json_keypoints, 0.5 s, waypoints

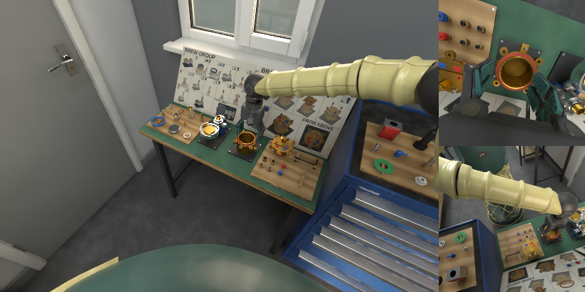R 748 221 845, 0 0 -100, 5 100 -1, 77. Camera 120 38 1471, 60 31 -74, 46 -89 0
{"arm": {"points": [748.1, 221.1, 964.8, 745.1, 171.9, 845.0, 750.4, 269.1, 844.5]}}

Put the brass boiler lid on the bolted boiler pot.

{"arm": {"points": [795.2, 80.1, 1002.6, 792.6, 39.8, 882.8, 796.9, 119.6, 882.5]}}
